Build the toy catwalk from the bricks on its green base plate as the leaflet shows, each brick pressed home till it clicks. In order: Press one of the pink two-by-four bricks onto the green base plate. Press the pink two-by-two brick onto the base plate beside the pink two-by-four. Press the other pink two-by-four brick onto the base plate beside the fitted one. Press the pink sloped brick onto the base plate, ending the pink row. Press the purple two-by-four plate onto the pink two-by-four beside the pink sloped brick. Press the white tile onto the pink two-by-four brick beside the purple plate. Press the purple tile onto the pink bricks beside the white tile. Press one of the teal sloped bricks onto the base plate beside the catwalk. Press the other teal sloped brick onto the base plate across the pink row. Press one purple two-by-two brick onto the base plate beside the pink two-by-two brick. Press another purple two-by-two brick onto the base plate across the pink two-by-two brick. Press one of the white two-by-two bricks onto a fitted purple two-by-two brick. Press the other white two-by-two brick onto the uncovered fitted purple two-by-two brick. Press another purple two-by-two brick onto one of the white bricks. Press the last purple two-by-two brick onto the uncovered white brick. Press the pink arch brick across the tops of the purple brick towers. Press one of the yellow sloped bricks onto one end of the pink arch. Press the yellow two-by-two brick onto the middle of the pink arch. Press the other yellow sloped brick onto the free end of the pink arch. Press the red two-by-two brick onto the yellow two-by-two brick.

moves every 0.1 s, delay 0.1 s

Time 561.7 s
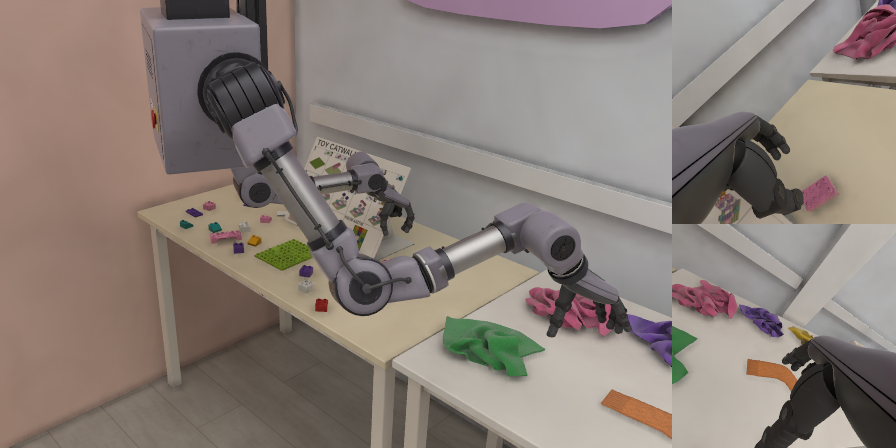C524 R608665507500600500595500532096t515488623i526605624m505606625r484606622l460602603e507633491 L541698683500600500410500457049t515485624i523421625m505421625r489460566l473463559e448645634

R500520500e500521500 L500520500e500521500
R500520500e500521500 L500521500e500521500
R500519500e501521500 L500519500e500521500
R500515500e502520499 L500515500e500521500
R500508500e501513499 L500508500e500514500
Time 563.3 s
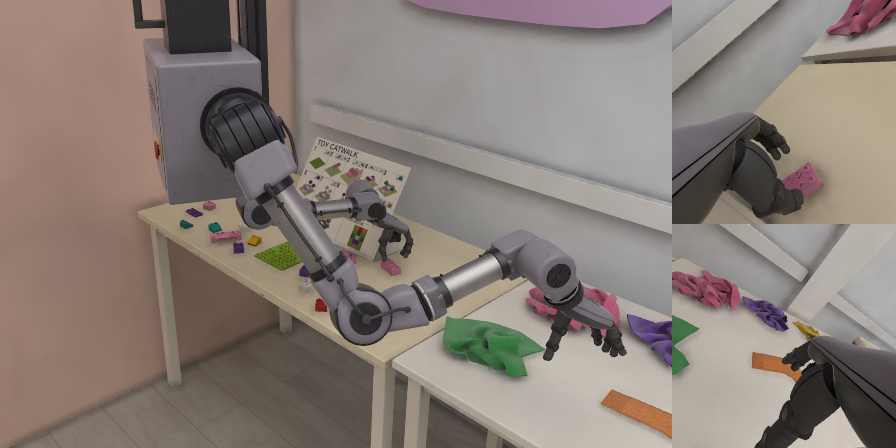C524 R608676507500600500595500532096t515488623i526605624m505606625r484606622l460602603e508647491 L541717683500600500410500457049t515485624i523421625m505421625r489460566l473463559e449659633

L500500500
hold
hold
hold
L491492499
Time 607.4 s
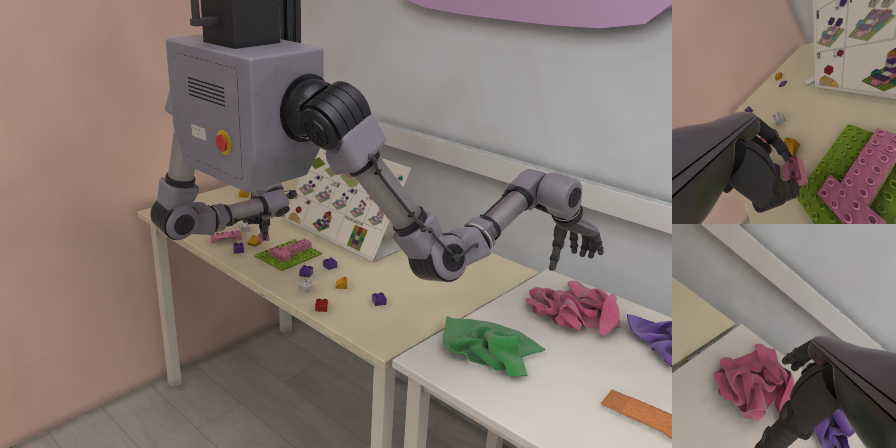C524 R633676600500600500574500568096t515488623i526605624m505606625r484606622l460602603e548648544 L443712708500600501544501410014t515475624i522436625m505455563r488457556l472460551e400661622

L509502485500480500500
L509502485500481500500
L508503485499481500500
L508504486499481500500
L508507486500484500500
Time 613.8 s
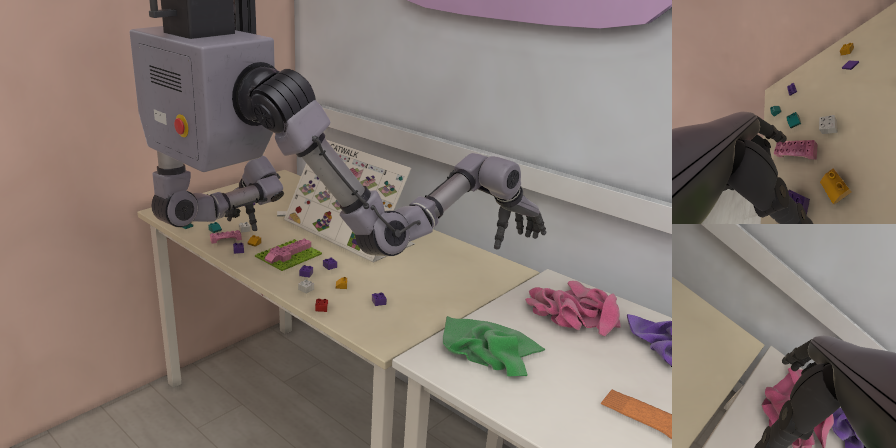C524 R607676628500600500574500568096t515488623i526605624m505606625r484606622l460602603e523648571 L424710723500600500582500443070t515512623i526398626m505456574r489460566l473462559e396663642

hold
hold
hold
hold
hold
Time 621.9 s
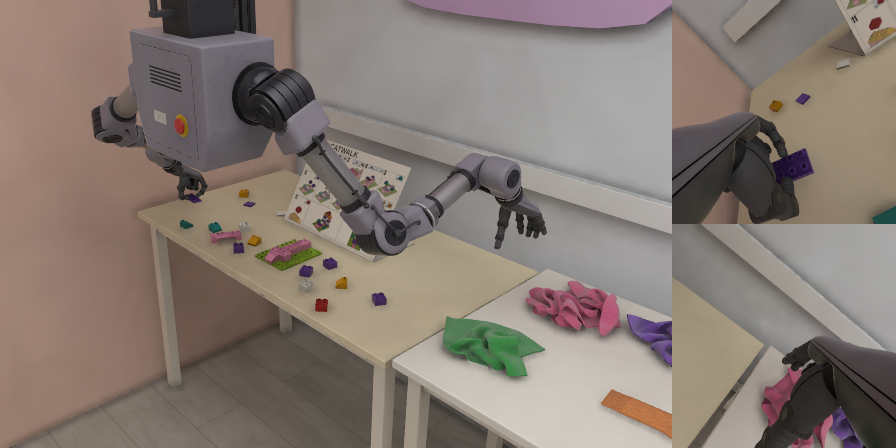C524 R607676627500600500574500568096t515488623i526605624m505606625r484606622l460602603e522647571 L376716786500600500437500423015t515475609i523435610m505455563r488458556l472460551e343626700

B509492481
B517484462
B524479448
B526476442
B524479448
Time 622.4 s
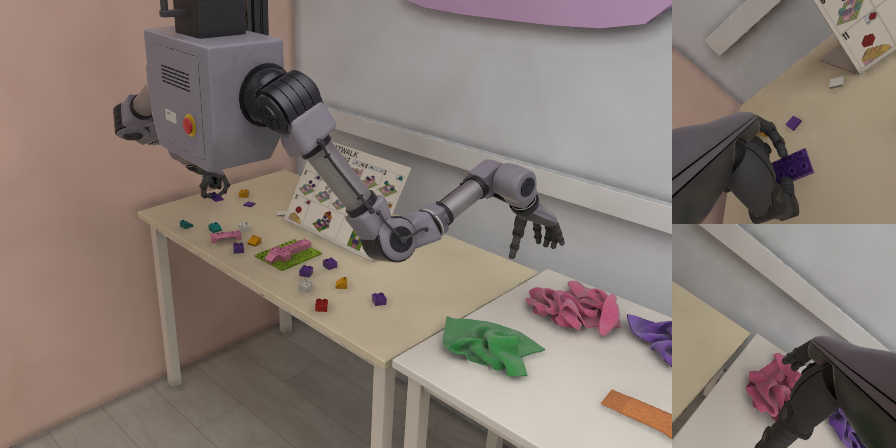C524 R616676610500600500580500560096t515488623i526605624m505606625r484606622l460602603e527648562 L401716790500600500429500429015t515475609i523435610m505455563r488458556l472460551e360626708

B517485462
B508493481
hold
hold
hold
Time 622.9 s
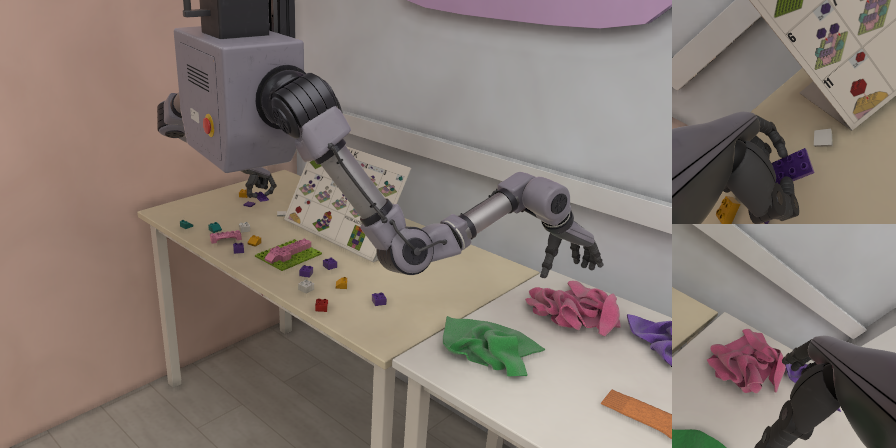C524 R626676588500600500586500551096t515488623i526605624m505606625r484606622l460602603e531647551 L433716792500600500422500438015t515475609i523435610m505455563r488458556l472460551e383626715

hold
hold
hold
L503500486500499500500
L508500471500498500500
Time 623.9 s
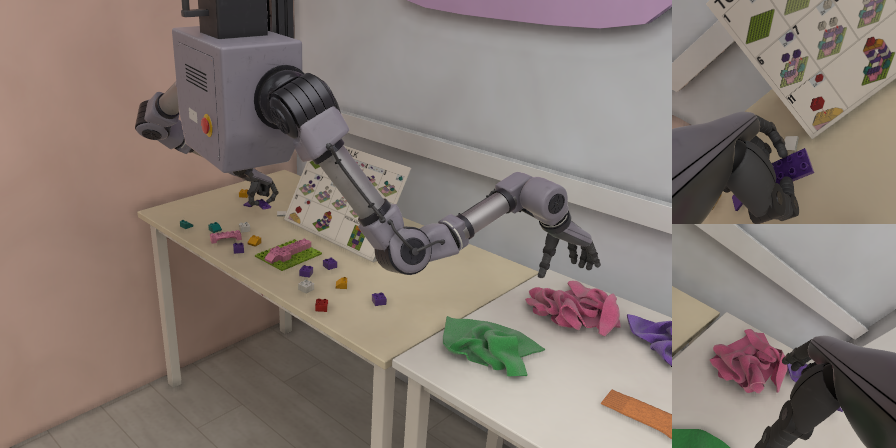C524 R626676588500600500586500551096t515488623i526605624m505606625r484606622l460602603e531647551 L438715770500600500426500433015t515475609i523435610m505455563r488458556l472460551e370625705

L515500445499495498500
L516500444499495498500
L516501444499495499500
L516502446499495500500
L516502446499496499500
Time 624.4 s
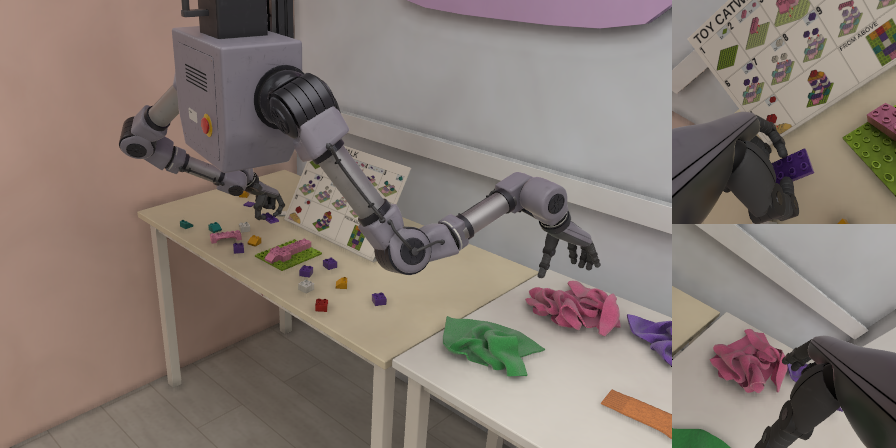C524 R626676588500600500586500551096t515488623i526605624m505606625r484606622l460602603e531647551 L446715741502600499432500426015t515475609i523435610m505455563r488458556l472460551e365634685

L516502445499496499500
L515503446499496499500
L515504451499496499500t502495499i500506497r500499500
L513505456500496500500
L510507466
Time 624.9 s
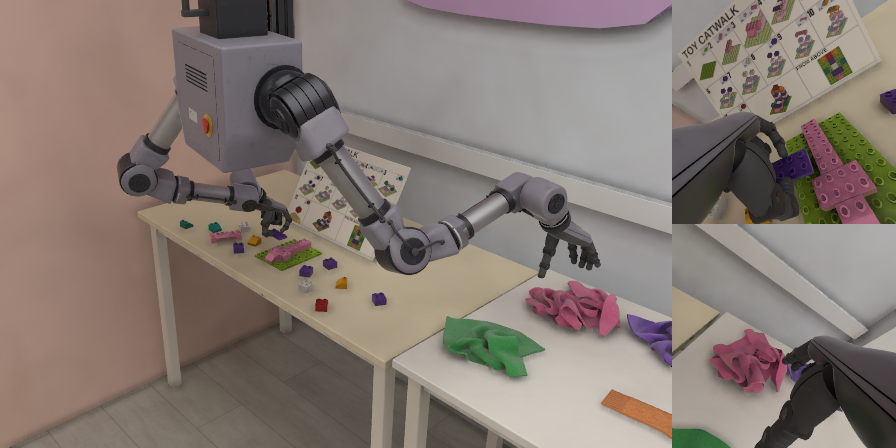C524 R626676588500600500586500551096t515488623i526605624m505606625r484606622l460602603e531648551 L454717713503600498439501421015t515475609i523435610m505455563r488457556l472460551e373646650

L507509475499499500500
L503506488
L501502497
hold
hold
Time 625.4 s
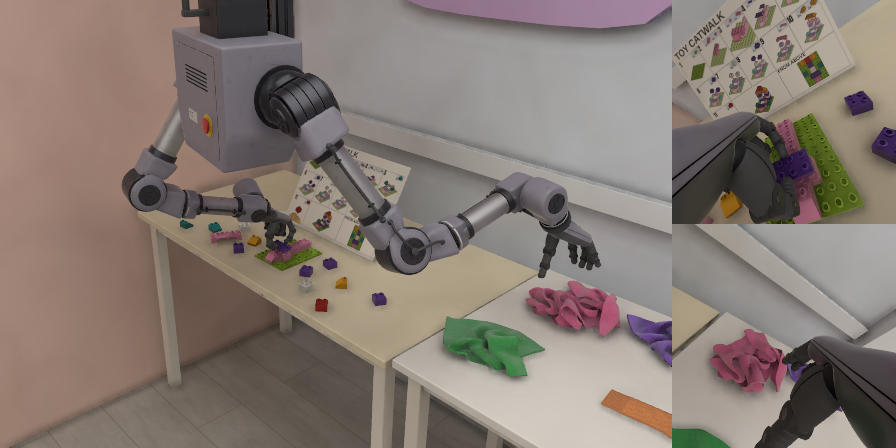C524 R626676588500600500586500551096t515488623i526605624m505606625r484606622l460602603e531647551 L457720702503600498441500420015t516476609i522435610m505455563r488457556l472460551e380648635

hold
hold
L499500501
hold
hold
hold
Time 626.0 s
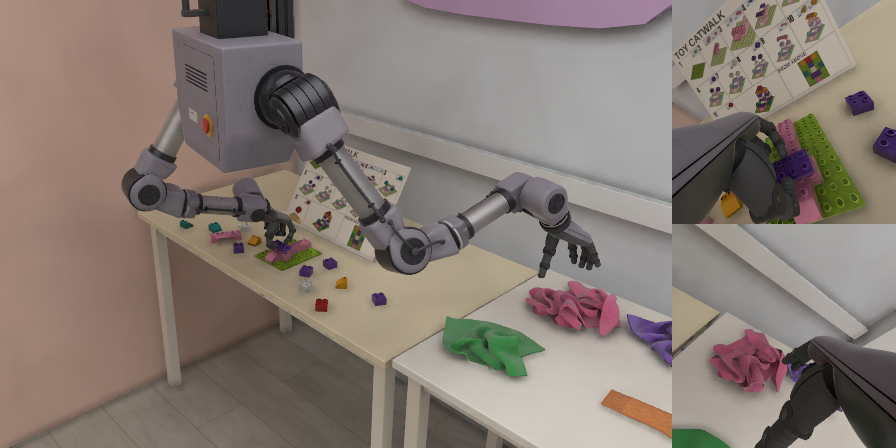C524 R626676588500600500586500551096t515488623i526605624m505606625r484606622l460602603e531647551 L457720702503600498441500420015t516476609i522435610m505455563r488457556l472460551e380648635

L499504499500501500500
L499507499499502500500
L499507499499502500500
L500504501
L499502501
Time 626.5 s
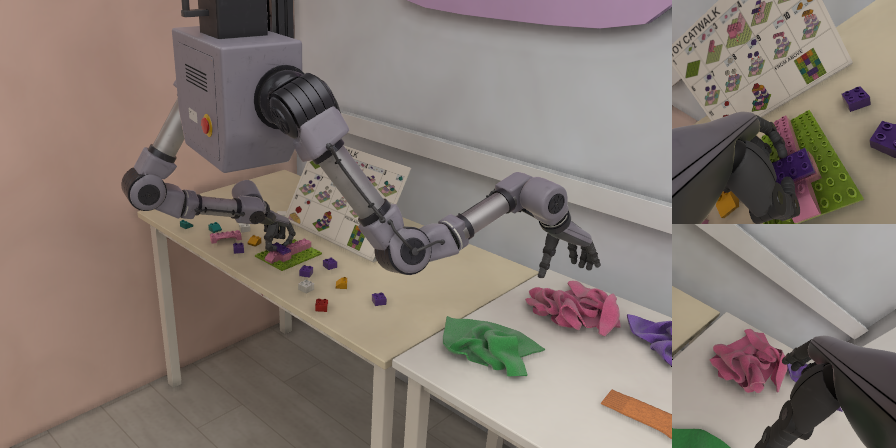C524 R626676588500600500586500551096t515488623i526605624m505606625r484606622l460602603e531647551 L456722702503600497439499421015t516476609i522435610m505455563r488457556l472460551e380648636

L498501501
L499501499
L501501497
L502501498
L503501501
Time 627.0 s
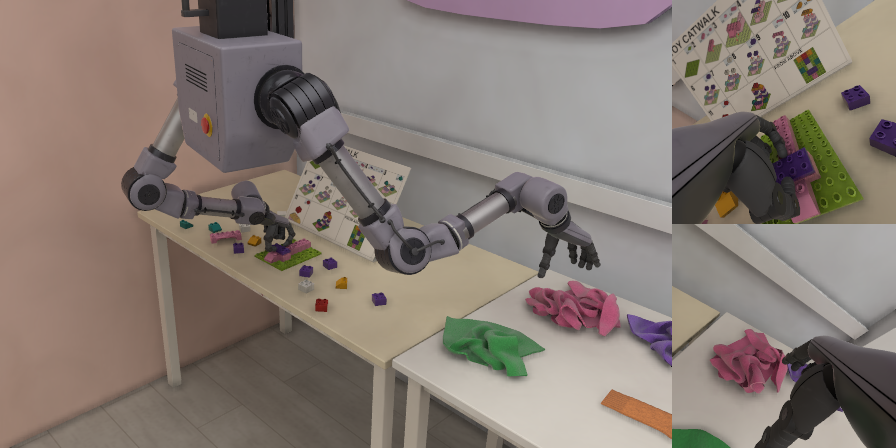C524 R626676588500600500586500551096t515488623i526605624m505606625r484606622l460602603e531647551 L456722702503600497439500421015t516476609i522435610m505455563r488457556l472460551e380648636

L501501502
L499502501
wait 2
L499501500t500496498i500504498
L499500501t500499500i500501500
L499498501t500501500i500499500
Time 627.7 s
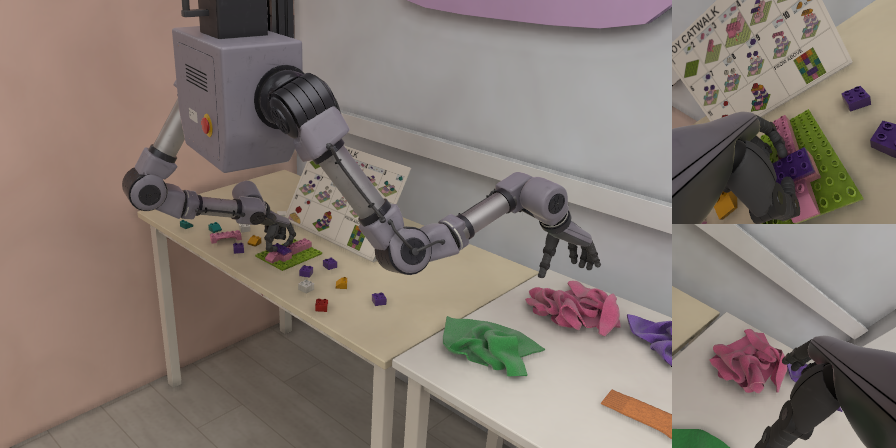C524 R626676588500600500586500551096t515488623i526605624m505606625r484606622l460602603e531647551 L457722702503600497439500421015t516476609i523435609m505455563r488457556l472460551e380649636

L500495501
L500491499t500502500i500499500
L499489498t500504500i501495500m500501505r500502504l500501503
L499492498t500502499m500501506r500503506l500501504
Lm500500506r500503507l500501505
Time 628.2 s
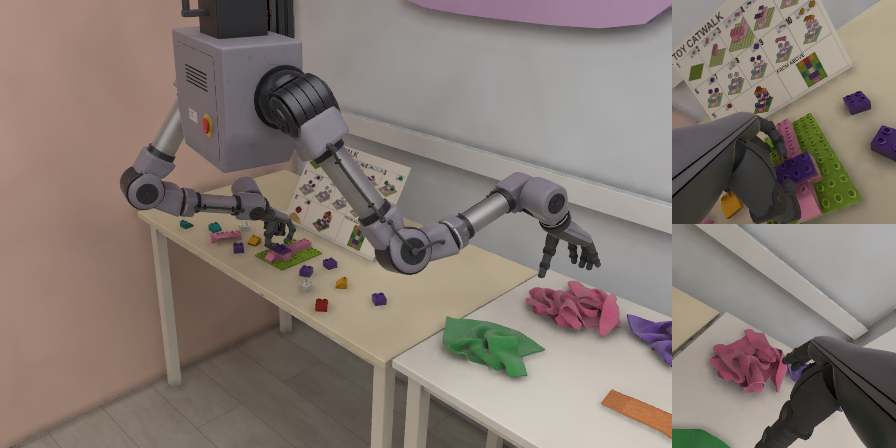C524 R626676588500600500586500551096t515488623i526605624m505606625r484606622l460602603e531647551 L456719702503600497439499421020t516479609i523432610m505456565r488458558l473461553e379648636

L500500500t500499500i500498500m500500506r500501505l500501505
Li500499500m500500505r500500504
Lt500498500i500502500m500500504l500501503
Lt500495500i500506500m500500502
Lt500492500i499509500
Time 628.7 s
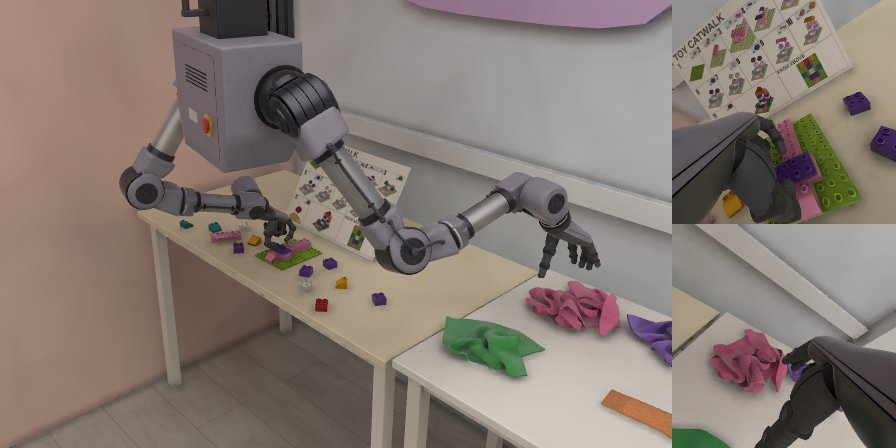C524 R626676588500600500586500551096t515488623i526605624m505606625r484606622l460602603e531647551 L456718702503600497439499421019t516478609i523430610m505456574r489460566l473462559e379648636

Lt500491500i500505500
Li500505500
Lt500500498i500504498m500500499r500500499l500500499
Lt500506500i500501500m500500501r500500501
Lt500503500i500500501m500500501r500500501
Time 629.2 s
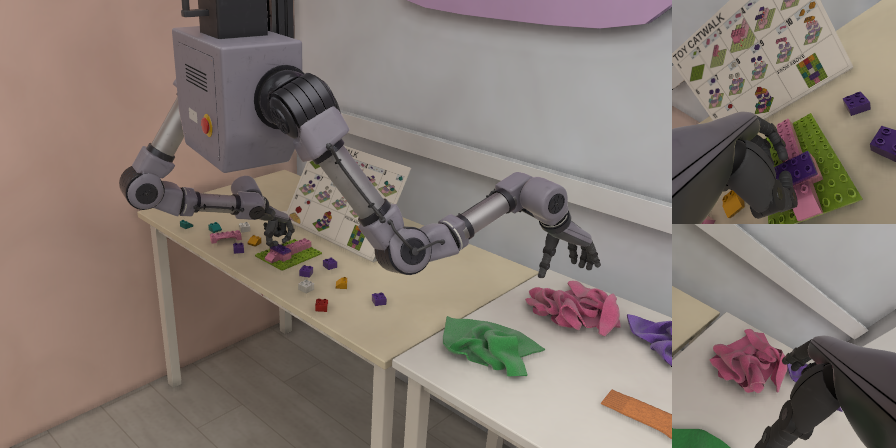C524 R626676588500600500586500551096t515488623i526605624m505606625r484606622l460602603e531647551 L456718702503600497439499421006t516469608i522440609m505456574r489460565l473463559e379648636

Lt500497501
Lt500492498i499507497m500500498r500500498
Lt500498500i500500499m500500499r500500499l500500501
Lt500499500
Lm500500501r500500501
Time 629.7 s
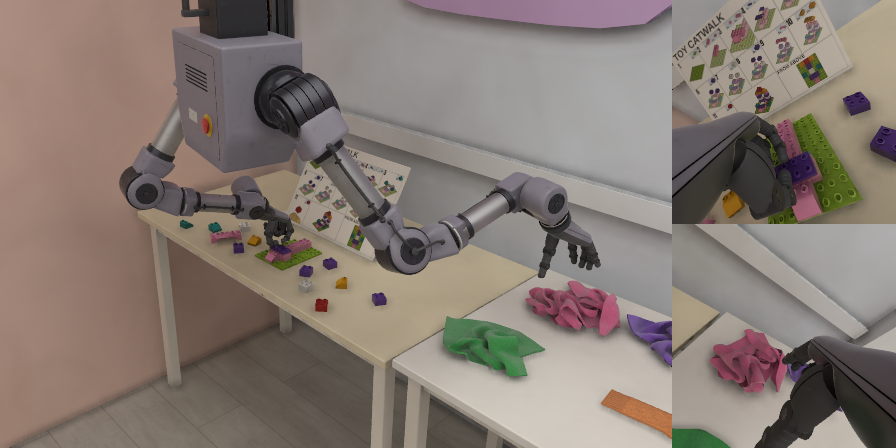C524 R626676588500600500586500551096t515488623i526605624m505606625r484606622l460602603e531647551 L456718702503600497439499421003t516467608i522442608m505456574r489460565l473463559e379648636

L500502500i500499501
L500504500
L500506499
L499506499
L498507499
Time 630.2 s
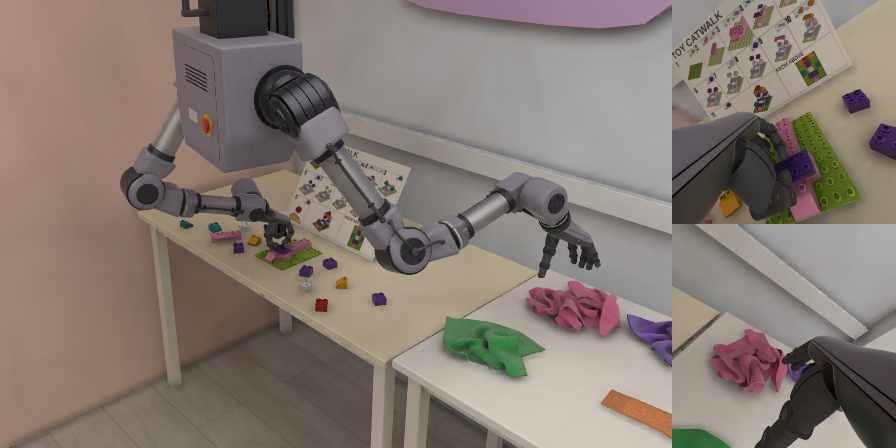C524 R626676588500600500586500551096t515488623i526605624m505606625r484606622l460602603e531647551 L456720702503600497439500421004t516467608i522439610m505456574r489460566l473463560e379648636

L498507499
L498508499
L498510498
L497512497t499501502i500499502
L496514497i500498502
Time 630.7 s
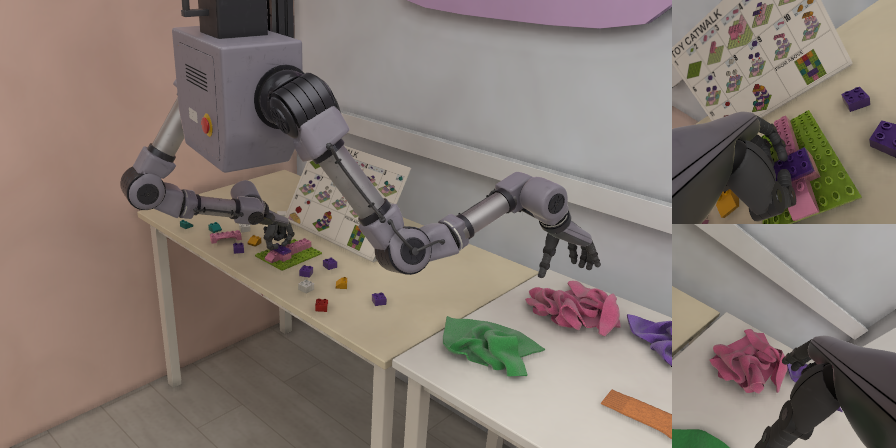C524 R626676588500600500586500551096t515488623i526605624m505606625r484606622l460602603e531647551 L456722702504600498439501421003t516467606i522441608m505456574r489460566l473463560e379648636

Lt500499501i500501501m500500499r500500499l500500499
Lt501496500i500503500m500500497r500500497l500500497
L496511497t501493499i500506499
Li499506499m500500497r500500497l500500497
L497509497i500504500m500500497r500500498
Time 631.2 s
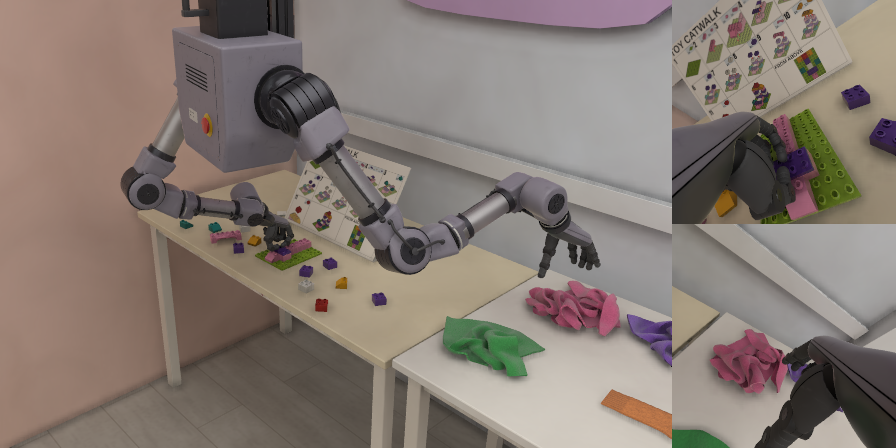C524 R626676589500600500586500551096t515488623i526605624m505606625r484606622l460602603e531647551 L456723702504600498439501421000t517463604i522444605m505456572r489460563l473463557e379648636

L498505499t499500502i500500502m500500499r500500499l500500499
L499499500t499507504i501494504m500500502r500500502l500500502
L499495500t499511505i501491505m500500505r500500504l500500504
L499491501t499511504i501491504m500500504
L500485501t499506502
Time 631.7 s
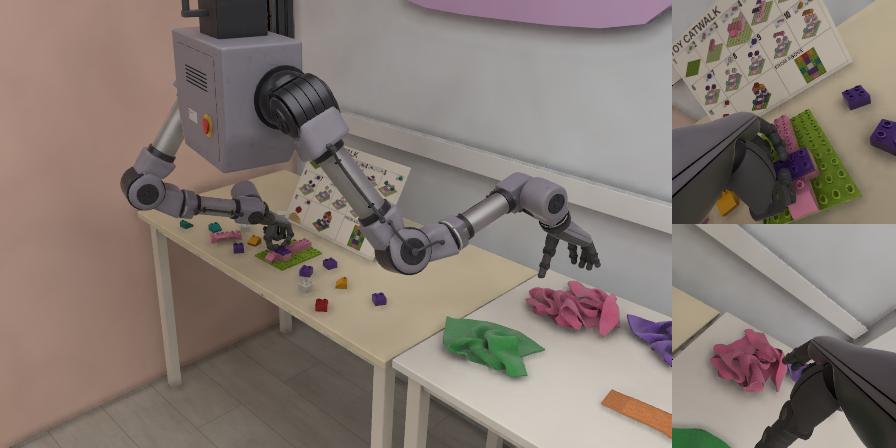C524 R626676588500600500586500551096t515488623i526605624m505606625r484606622l460602603e531648551 L456722702503600497439499421005t516468608i522439609m505456573r489460565l473463559e379648636

L501480500t499502500i500499500
L500479500
L500482500
L500489500
L500496500
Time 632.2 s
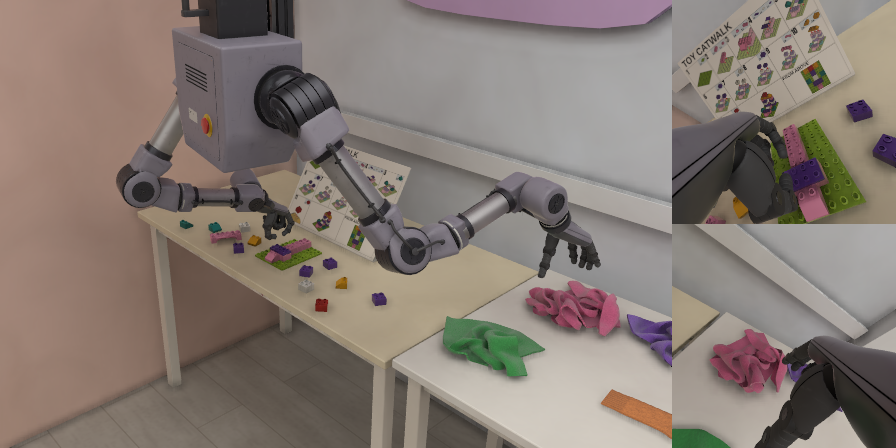C524 R626676588500600500586500551096t515488623i526605624m505606625r484606622l460602603e531647551 L456712702503600497439500421010t515471608i522436609m505456574r489460566l473463560e377646636

hold
hold
L488501506t500501500i500498500
L474501513t500505500i500495500
L460502521t500508500i501492500
L454502525t501508500i501491500
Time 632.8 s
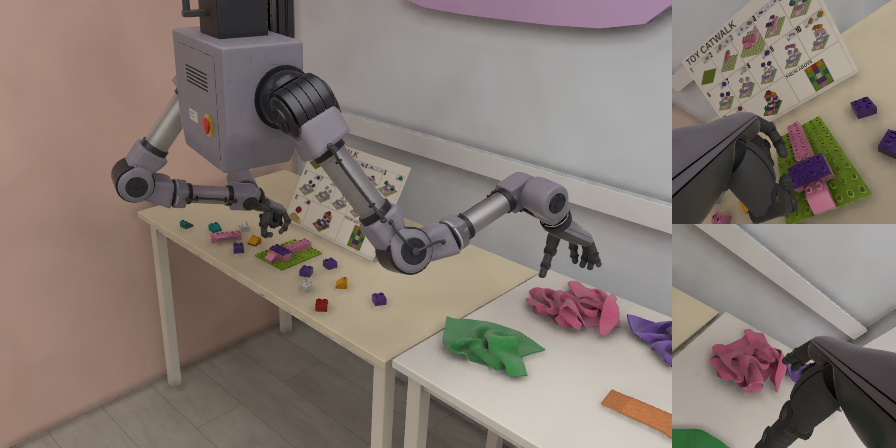C524 R626676588500600500586500551096t515488623i526605624m505606625r484606622l460602603e531647551 L451712705503600497439499421012t515473608i523434609m505456574r489460566l473463560e370643642

L453503527t500506500
L455503528
L459503528
L465503528
L469503528
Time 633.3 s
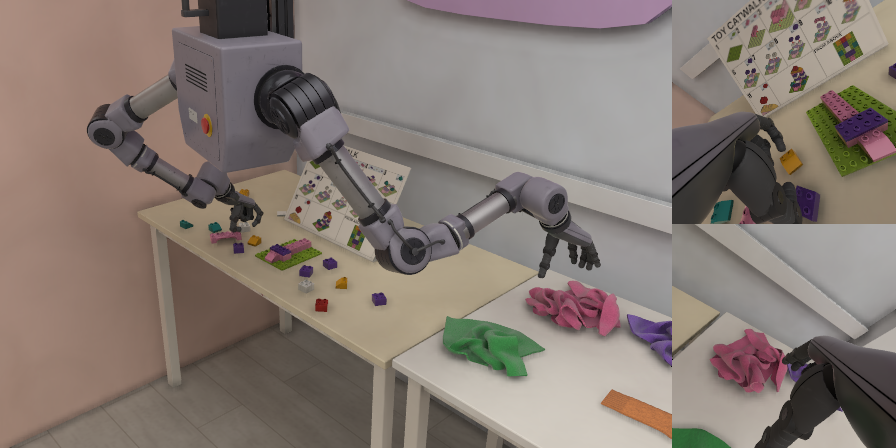C524 R626676588500600500586500551096t515488623i526605624m505606625r484606622l460602603e531647551 L428713719503600497438499421026t515482608i523425609m505456574r489460566l473463560e350618676

L474504527500501499500
L484503519
hold
hold
hold
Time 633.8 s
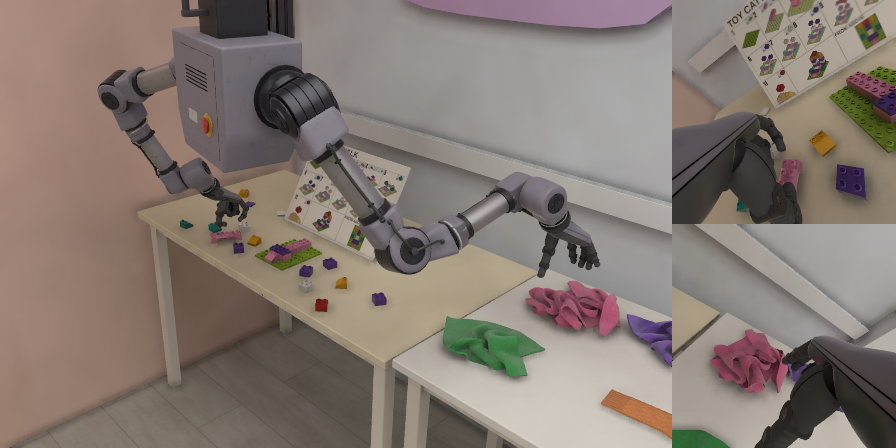C524 R626676589500600500586500551096t515488623i526605624m505606625r484606622l460602603e531647551 L417715730503600497437500422026t515482608i523425609m505456574r489460566l473463560e353603698

L500500501
L502500502
L512500505500504501500
L523500511500507501500
L529500518501509500500
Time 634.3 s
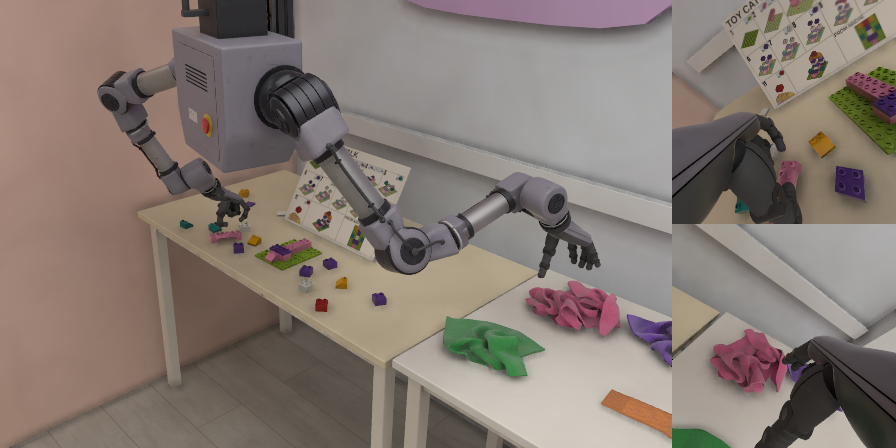C524 R626676588500600500586500551096t515488623i526605624m505606625r484606622l460602603e531647551 L419715730503600497436500423026t515482608i523425609m505456574r489460566l473463560e353605697

L528500523501509500500
L525501527501510500500
L522502535501512501500
L516503542501512501500
L509504544502512501500
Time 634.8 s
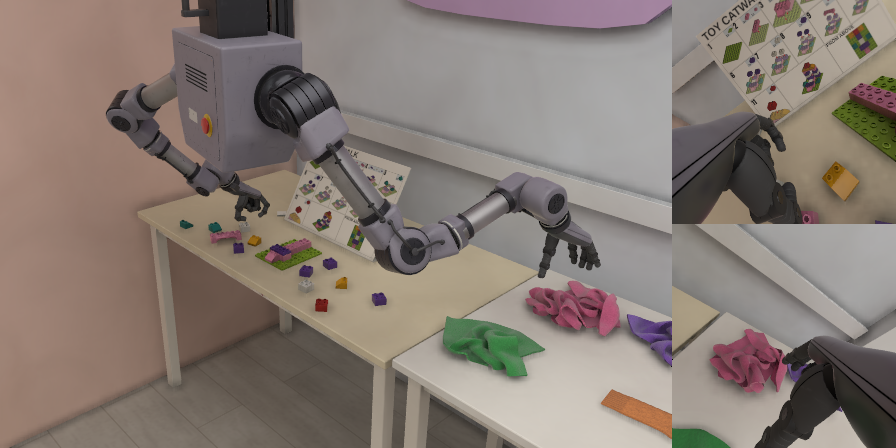C524 R626676588500600500586500551096t515488623i526605624m505606625r484606622l460602603e531648551 L432715743502600497424500435026t515482608i523425609m505456574r489460566l473463560e358617696

L503505542502511501500
L500506540501511501500
L501506540501511501500
L502506540501511501500
L509509542501511501500
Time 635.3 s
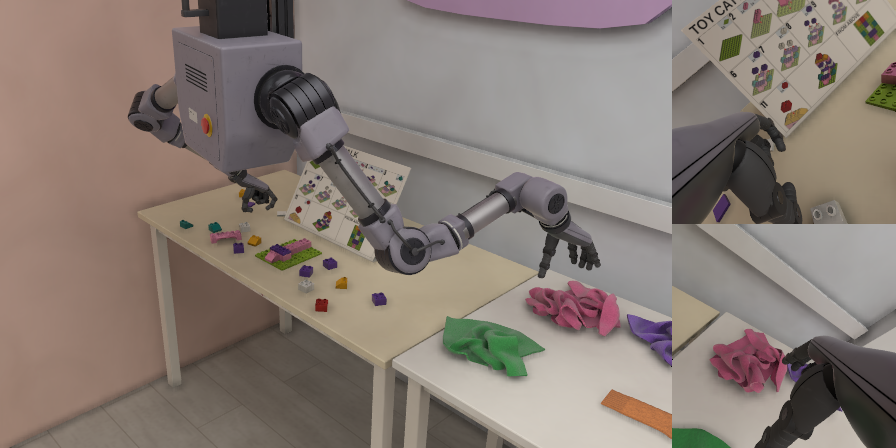C524 R626676588500600500586500551096t515488623i526605624m505606625r484606622l460602603e531648551 L435718765501600499412500452026t515482608i523425609m505456574r489460566l473463560e369620708

L518510542501513501500
L528511533501513500500
L533510523501512500500
L531509513501509501500
L526506508501507501500
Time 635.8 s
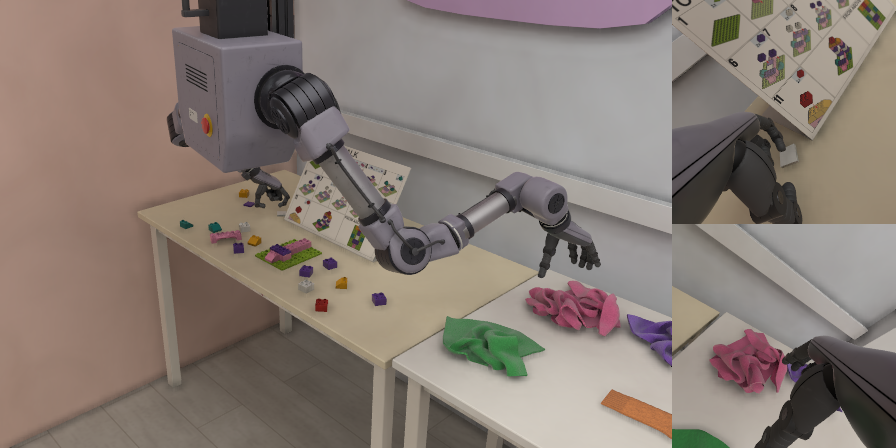C524 R626676588500600500586500551096t515488623i526605624m505606625r484606622l460602603e531648551 L445723783501600499404500472026t515482608i523425609m505456574r489460566l473463560e394634715

L515503504
L505501502500502501500
hold
hold
L500507501501499499500
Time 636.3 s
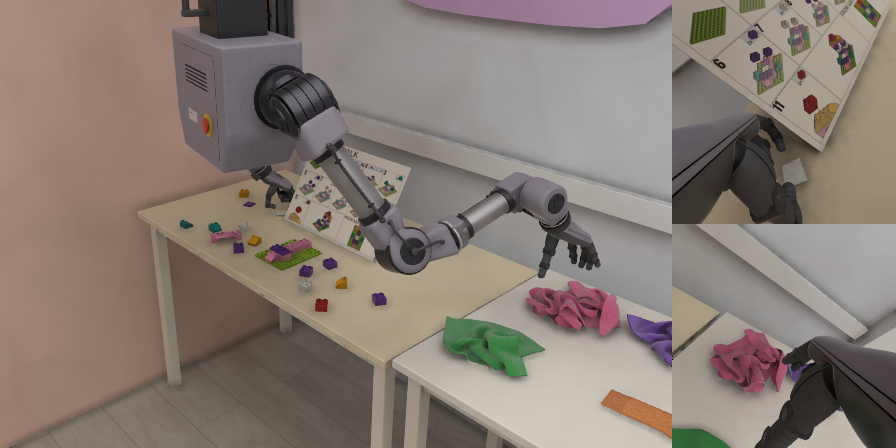C524 R626676588500600500586500551096t515488623i526605624m505606625r484606622l460602603e531647551 L452725785499600500402499479026t515482608i523425609m505456574r489460566l473463560e405637716

L498513502
L499514501
L500510501
L500508501
L500506500
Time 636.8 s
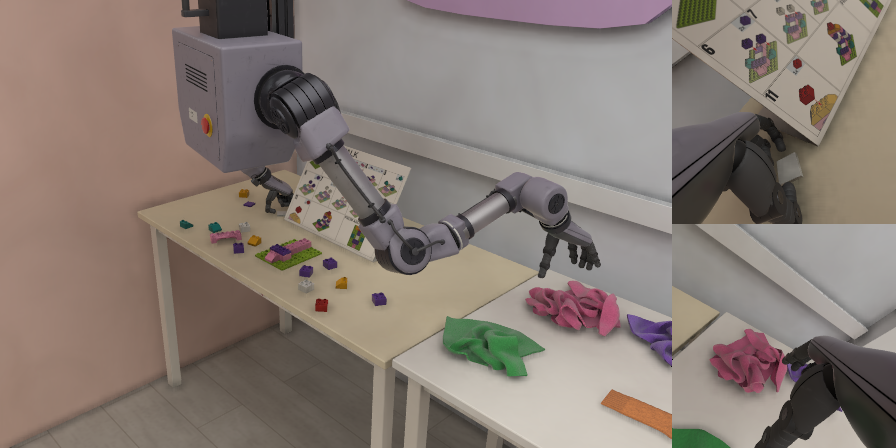C524 R626676588500600500586500551096t515488623i526605624m505606625r484606622l460602603e531647551 L452730786500600500402501478026t515482608i523425609m505456574r489460566l473463560e410638717

L500503500
Li500500501
Lt500500501
hold
Lt500497501i500501501
Lt500494501i500504501
hold
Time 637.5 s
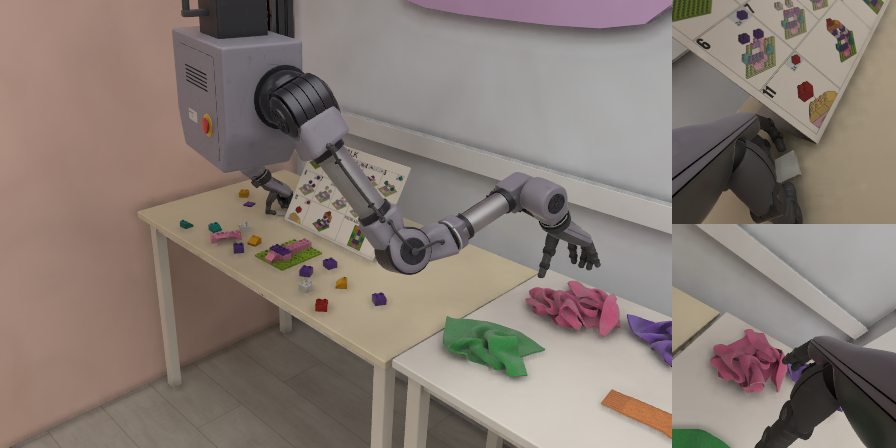C524 R626676588500600500586500551096t515488623i526605624m505606625r484606622l460602603e531647551 L452731786500600500402500478025t515481608i523426609m505456574r489460566l473463560e413638718

Lt500496500i500505500
Li500505500
hold
Lt500498501i500504501
Lt500501500i500501500
Lt500498499i500502499m500500498r500500498l500500498
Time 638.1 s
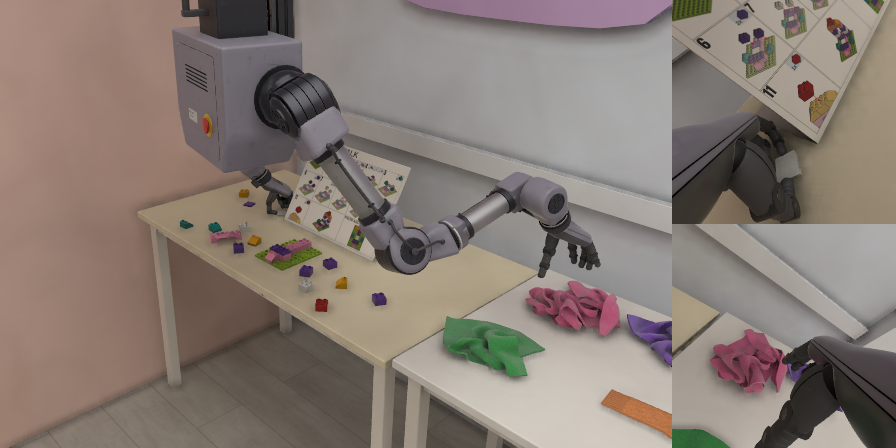C524 R626676588500600500586500551096t515488623i526605624m505606625r484606622l460602603e531647551 L452731786500600500402500478017t515477608i523433609m505456574r489460566l473463560e413638718

Lt501497499i500503498m500500497r500500497
L499501499i500503499m500500497r500500497l500500497
L500497499t501496500i500505499m500500497r500500497
L500494499m500500497r500500497l500500498
L499491500t500496499m500500497r500500497l500500498
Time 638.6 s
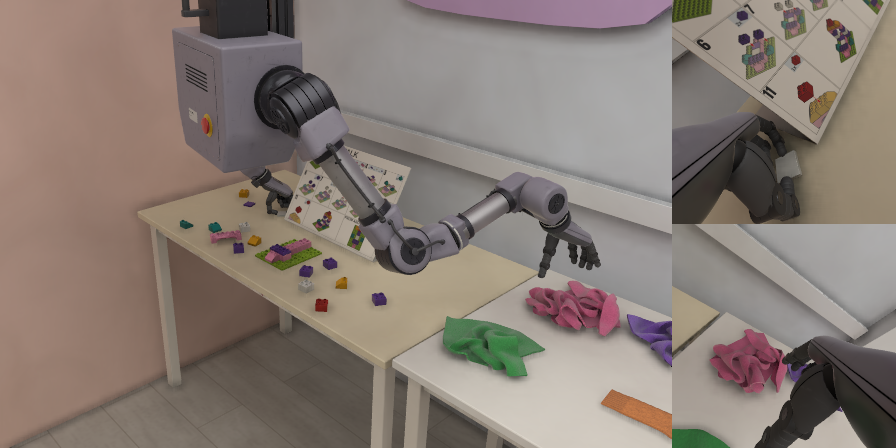C524 R626676588500600500586500551096t515488623i526605624m505606625r484606622l460602603e531648551 L452730786500600500402500478015t516475608i523434609m505456570r489460562l473463556e412638717

L499490500
L500489500t500495499i500505499m500500497r500499497l500500498
L500489500
L500493500m500500497r500499498l500499498
hold
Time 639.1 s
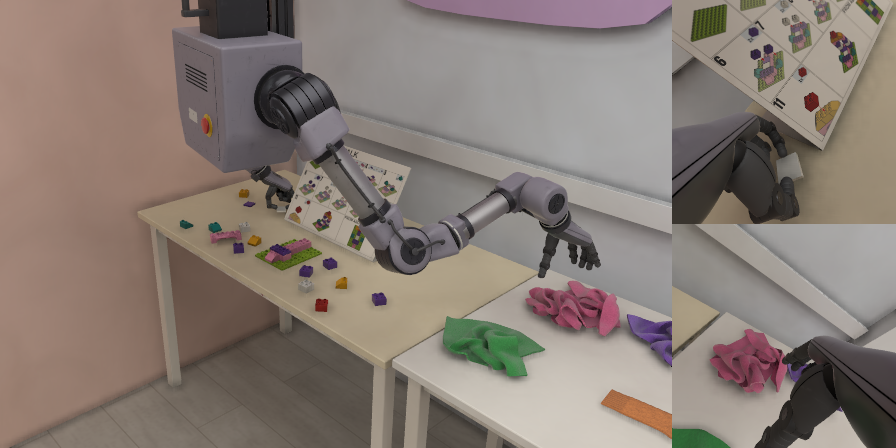C524 R626676588500600500586500551096t515488623i526605624m505606625r484606622l460602603e531647551 L452725786500600501402500478015t515475609i523435610m505456566r488459557l473463554e405637716

Lt501494498m500499497r500499499l500499498
hold
L498499500
L490495498r500499499l500499499
L480490494
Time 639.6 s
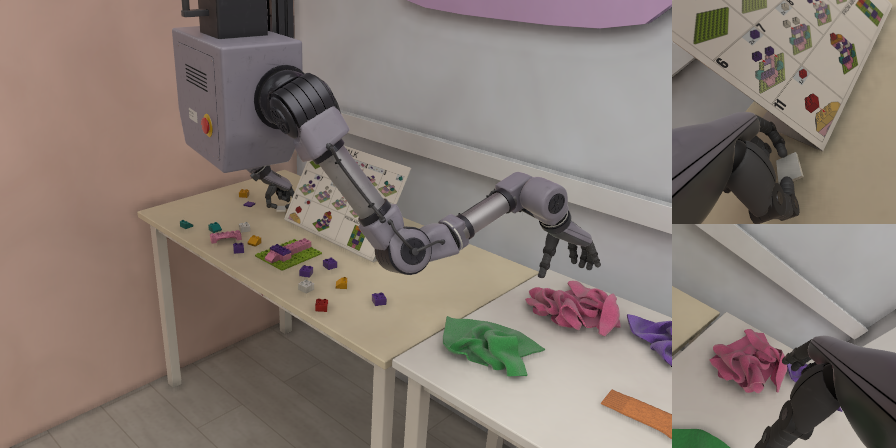C524 R626676588500600500586500551096t515488623i526605624m505606625r484606622l460602603e531647551 L452724786500600500402500478015t515475609i523435610m505455563r488458556l473461551e404637716

L468488484
L465490473
L474491460
L489492451
L504493446499502500500
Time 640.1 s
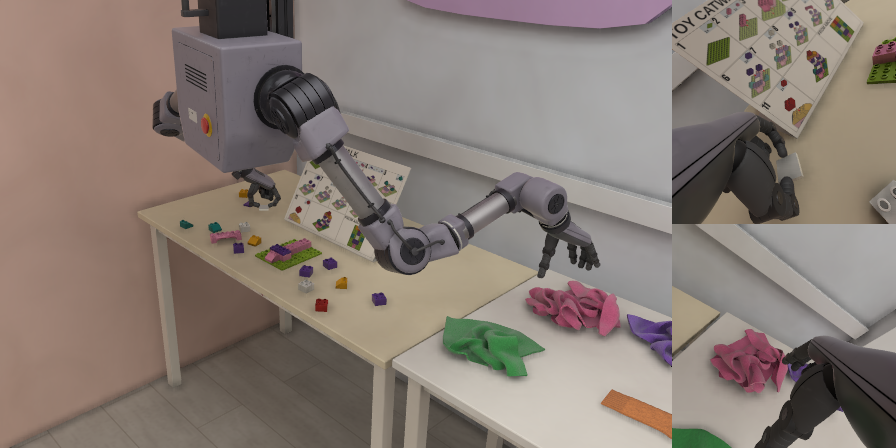C524 R626676588500600500586500551096t515488623i526605624m505606625r484606622l460602603e531647551 L438719773500600501402500478015t515475609i523435610m505455563r488457555l472461551e381625714

L513494447499504500500
L518495452499509499500
L519496458499515499500
L520497463499518500500
L521498464499519500500
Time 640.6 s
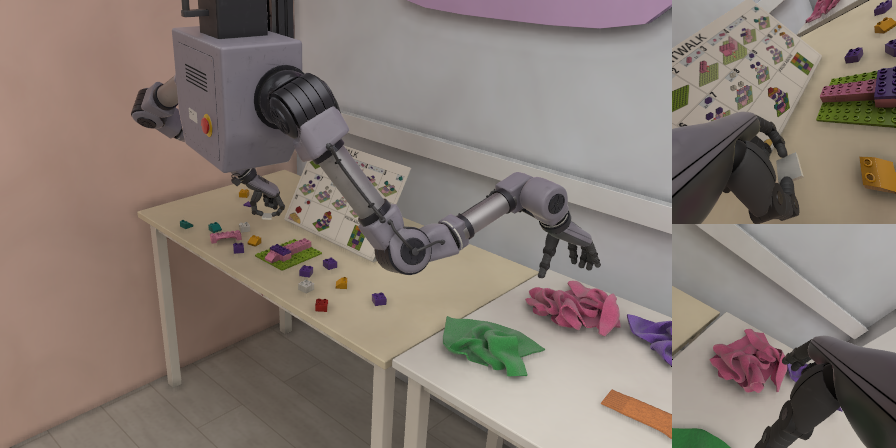C524 R626676588500600500586500551096t515488623i526605624m505606625r484606622l460602603e531647551 L445716748500600501400500494015t515475609i523435610m505455563r488457555l472461551e369618710

L522499465499519500500
L522499465499519500500
L522499466499519500500
L522499465499519500500
L522500465499518500500
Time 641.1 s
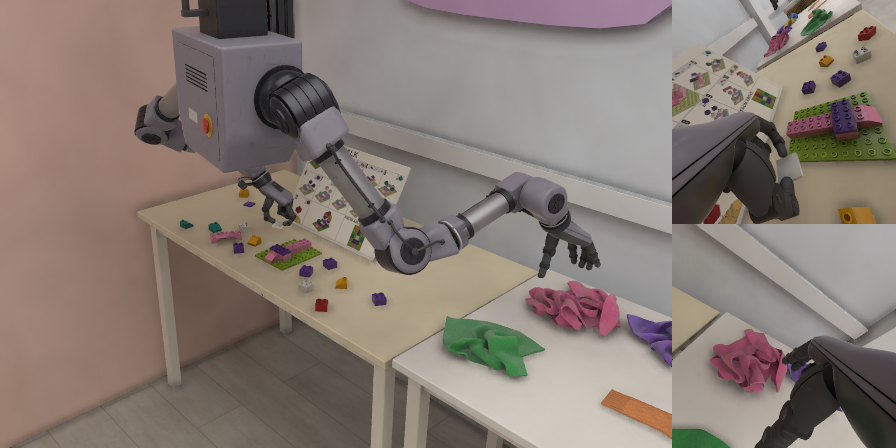C524 R626676588500600500586500551096t515488623i526605624m505606625r484606622l460602603e531647551 L456715730500600500404500528015t515475609i523435610m505455563r488457555l472461551e371627704

L522501464499518500500
L520503464499518501500
L516504467499517501500
L507506473500512500500
L498507481500507500500
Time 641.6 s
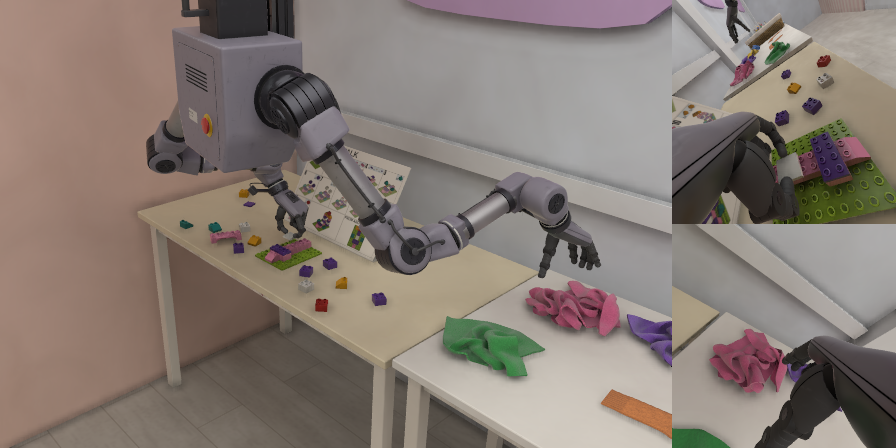C524 R626676588500600500586500551096t515488623i526605624m505606625r484606622l460602603e531648551 L465717712499600499417500556015t515475609i523435610m505455563r488457555l472461551e380644691

L494505489
hold
hold
hold
L500503501498500500500
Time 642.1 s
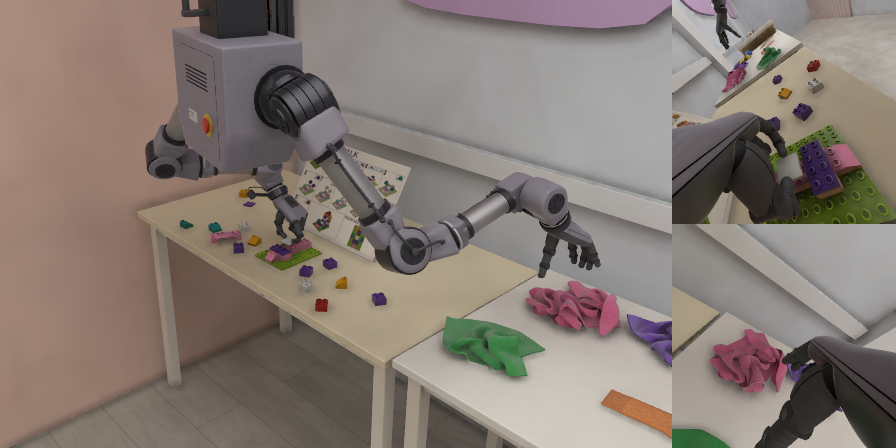C524 R626676588500600500586500551096t515488623i526605624m505606625r484606622l460602603e531647551 L464718708499600499420500559015t515475609i523435610m505455563r488457555l472461551e380646686

L501506502497500500500
L501508502
L500509500
L499508499
L499505499
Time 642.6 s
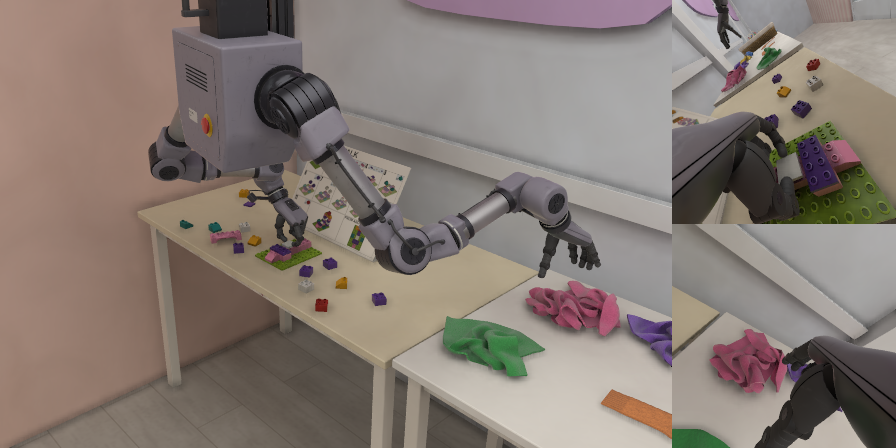C524 R626676588500600500586500551096t515488623i526605624m505606625r484606622l460602603e531647551 L464722708499600496420501559015t515475609i523435610m505455563r488457555l472461551e383647686

L499502500
L498502500
L499502499
L500502498
L500503498
L500504499
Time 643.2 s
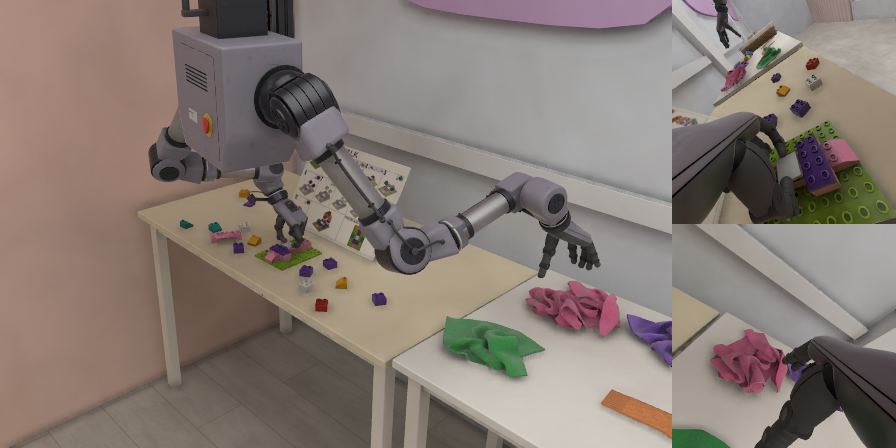C524 R626676588500600500586500551096t515488623i526605624m505606625r484606622l460602603e531647551 L464722708499600497420501559015t515475608i523435609m505455563r488457555l472461551e383648685

hold
hold
L500500500t501490497i499510496m500500501r500501501l500500501
L500497501t502483493i499516492m500500502r500501502
L499496501t502479491i498519489m500500501r500500501
Lt503479491
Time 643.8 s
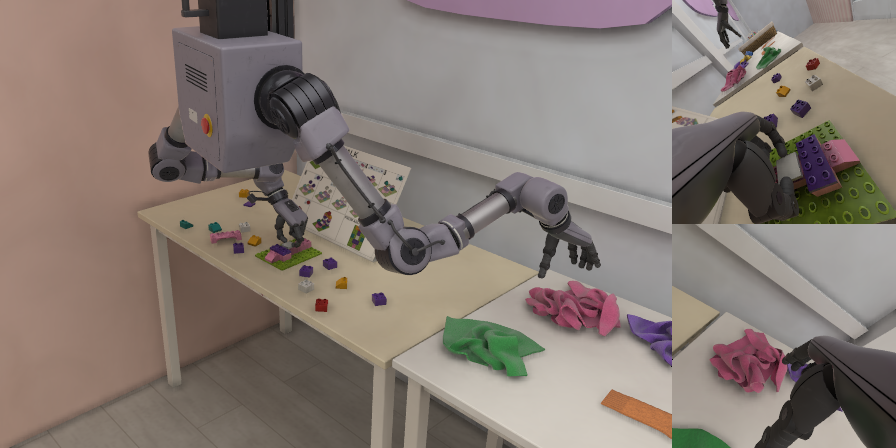C524 R626676588500600500586500551096t515488623i526605624m505606625r484606622l460602603e531648551 L464722708499600496420501559015t515475608i523435609m505455564r488458557l472461552e383648686

L499501500t503478491i498520489m500500499r500499499l500499499
L499503499
L499503500t504478490
L498501500
L500500499
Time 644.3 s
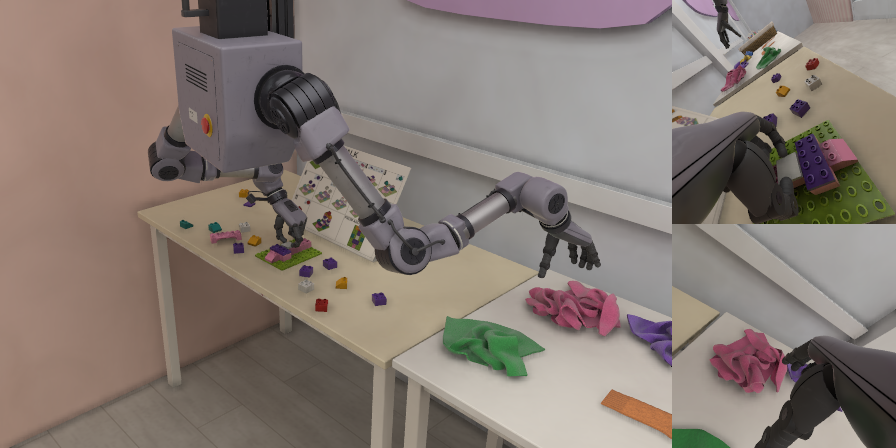C524 R626676588500600500586500551096t515488623i526605624m505606625r484606622l460602603e531647551 L464722708499600496420501559015t514475609i523435610m505455563r488457556l472460551e382647686

L501501498
L502501499
L500502501
L499503501t501491498i499509496
L499504500t500497502i500505499
